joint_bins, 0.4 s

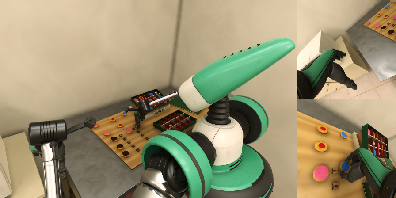R joints 105 26 -112 91 55 -74 103, 598 -95 24, 0 0 -100, 89 -45 0, 22, tips 15 21 124, 15 72 125, 7 44 71, -10 40 63, -21 39 56. L joints -26 60 77 132 85 -97 13, 334 428 247, 0 0 -100, -100 0 0, 96, tips 15 12 123, 21 -106 124, 4 -106 125, -13 -107 122, -28 -104 102. Torso joints 203. Base. Camera -135 485 689, 66 -60 -45, -65 -76 6

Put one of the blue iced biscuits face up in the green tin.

129 129 129 129 129 127 127 19 128 128 128 128 128 128 128 128 125 128 128 126 128 128 126 128 128 128 128 128 128 128 255 128 128 128 128 128 128 128 128 128 128 128 128 128 128 128 128 128 128 128
